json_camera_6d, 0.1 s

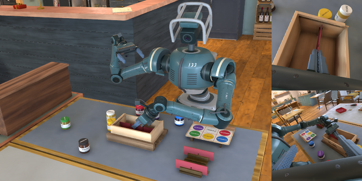R -15 -183 1701, 48 61 -63, -88 29 -38, 110. L -4 182 1544, -57 57 59, 46 -38 80, 2. Base. Camera 840, -5 -92 -40
{"right": {"position": [-0.015, -0.183, 1.701], "rotation": [0.048, -0.738, -0.673, -0.876, 0.292, -0.383], "gripper": 0.110}, "left": {"position": [-0.004, 0.182, 1.544], "rotation": [-0.680, -0.732, 0.043, 0.458, -0.378, 0.805], "gripper": 0.002}, "base": [0.000, 0.000, 0.000]}

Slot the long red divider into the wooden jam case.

{"right": {"position": [-0.015, -0.183, 1.701], "rotation": [0.048, -0.738, -0.673, -0.876, 0.292, -0.383], "gripper": 0.110}, "left": {"position": [-0.003, 0.195, 1.549], "rotation": [-0.678, -0.734, 0.037, 0.457, -0.382, 0.803], "gripper": 0.000}, "base": [0.000, 0.000, 0.000]}
